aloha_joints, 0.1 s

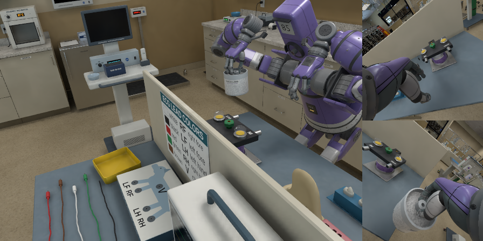R joints 156 55 -63 128 -79 113 -102, 377 -178 228, 0 0 -100, 100 -9 0, 20, tips 14 29 124, 24 65 126, 5 64 126, -10 43 56. L joints 160 56 -69 128 102 -109 77, 378 173 227, 0 0 -100, -100 -8 0, 45, tips 15 -17 125, 23 -77 125, 6 -77 125, -10 -40 66. Torso joints 301. Base. Camera 1229 805 679, -43 -78 -47, -85 52 -10
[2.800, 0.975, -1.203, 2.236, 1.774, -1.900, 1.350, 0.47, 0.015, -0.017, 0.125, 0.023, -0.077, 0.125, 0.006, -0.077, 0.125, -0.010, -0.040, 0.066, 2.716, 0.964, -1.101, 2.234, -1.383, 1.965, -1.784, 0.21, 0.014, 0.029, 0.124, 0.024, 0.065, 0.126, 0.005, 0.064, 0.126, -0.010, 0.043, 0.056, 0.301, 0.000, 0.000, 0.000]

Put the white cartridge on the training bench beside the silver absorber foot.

[2.799, 0.976, -1.204, 2.236, 1.773, -1.899, 1.349, 0.47, 0.015, -0.017, 0.125, 0.023, -0.077, 0.125, 0.006, -0.077, 0.125, -0.010, -0.040, 0.066, 2.719, 0.960, -1.101, 2.227, -1.382, 1.968, -1.786, 0.06, 0.017, 0.053, 0.115, 0.022, 0.050, 0.121, 0.006, 0.053, 0.121, -0.010, 0.042, 0.057, 0.301, 0.000, 0.032, -0.030]
